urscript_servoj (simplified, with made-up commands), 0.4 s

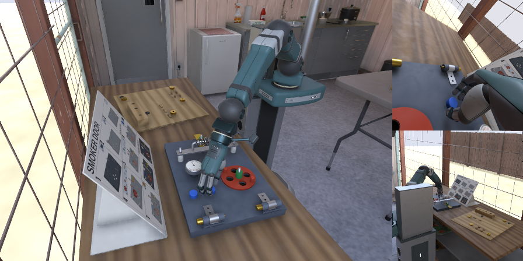R joints 54 53 71 19 0, 499 -575 51, 0 0 -100, 59 -81 0, 30, tips 14 25 124, 23 70 125, 3 70 125. Torso joints 630. Base. Camera 974 -803 581, -80 29 -53, 33 94 1
servoj([0.9399, 0.9290, 1.2373, 0.3267, 0.0012])
rq_move(176)
set_thumb([0.014, 0.025, 0.124])
set_index([0.023, 0.070, 0.125])
set_middle([0.003, 0.070, 0.125])
set_torso([0.630])
set_base([0.000, 0.000, 0.0000])

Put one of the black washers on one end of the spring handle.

servoj([0.9399, 0.8970, 1.2341, 0.3614, 0.0012])
rq_move(173)
set_thumb([0.015, 0.024, 0.124])
set_index([0.024, 0.069, 0.125])
set_middle([0.006, 0.070, 0.125])
set_base([0.000, 0.000, -0.0001])
